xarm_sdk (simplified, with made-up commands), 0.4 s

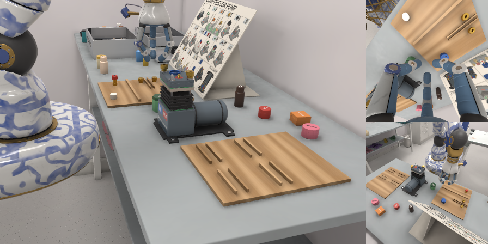R 415 237 135, 0 -1 -100, 93 36 0, 27, tips 0 -22 146, 19 10 146, -18 11 146. Base. Camera 167 -825 406, 28 87 -40, 96 -29 3
arm.set_servo_cartesian([414.6, 237.1, 135.0, -179.8, 0.6, 111.1])
arm.set_gripper_position(160)
arm.move_thumb(0.0, -21.6, 146.3)
arm.move_index(18.7, 10.4, 146.4)
arm.move_middle(-18.0, 11.2, 146.2)
base.move(0.0, 0.0, 0.0)

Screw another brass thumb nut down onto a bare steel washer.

arm.set_servo_cartesian([407.3, 307.1, 106.0, -180.2, 0.1, 159.0])
arm.set_gripper_position(163)
arm.move_thumb(0.0, -21.3, 146.8)
arm.move_index(18.8, 10.4, 146.4)
arm.move_middle(-18.2, 11.6, 146.1)
